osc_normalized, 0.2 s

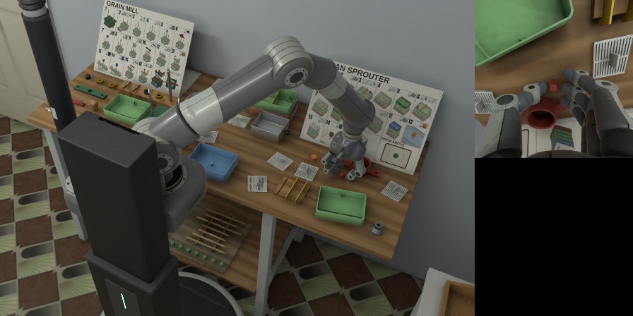R 567 -373 33, 6 2 -100, 20 98 3, 27, tips 0 -26 176, 30 24 179, 0 24 178, -30 24 178. Base. Camera -669 -621 1282, 63 33 -70, 48 -87 2

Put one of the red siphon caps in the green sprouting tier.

[0.000, 0.000, 0.000, 0.000, 0.000, 0.000, 0.80, 0.000, 0.038, 0.000, 0.000, -0.045, 0.000, 0.000, -0.038, 0.000, 0.000, -0.032, 0.000, 0.000, 0.000, 0.000]
